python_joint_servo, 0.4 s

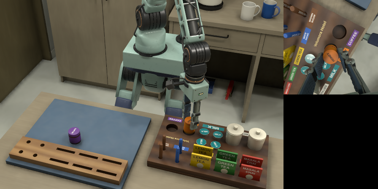R joints -36 24 -1 115 1 41 84, 382 249 88, -1 1 -100, -77 -63 0, 41. Torso joints 338. Base. Camera 1372 365 965, -76 -23 -61, -29 96 0
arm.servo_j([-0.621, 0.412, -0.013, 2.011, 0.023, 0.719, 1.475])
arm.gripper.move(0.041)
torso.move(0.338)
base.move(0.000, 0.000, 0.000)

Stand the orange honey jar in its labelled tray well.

arm.servo_j([-0.632, 0.424, -0.019, 2.024, 0.011, 0.688, 1.489])
arm.gripper.move(0.036)
